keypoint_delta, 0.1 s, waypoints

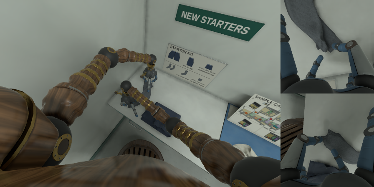R -102 879 430, 0 100 0, 88 0 48, 50, tips 0 -35 179, 146 0 158, 0 35 178, -146 0 158. L 96 860 690, 0 100 0, -99 0 11, 50, tips 0 35 179, 146 0 157, 0 -35 179, -146 0 158. Base. Head 10 58. Camera 1735, 0 85 52, 100 0 0

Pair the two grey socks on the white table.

R500500501495499496503500501t500500500i500500500m500500501r501500501 L501500499504500500495500501t500501500i500500500m500500500r499500500 B500500500 E499500
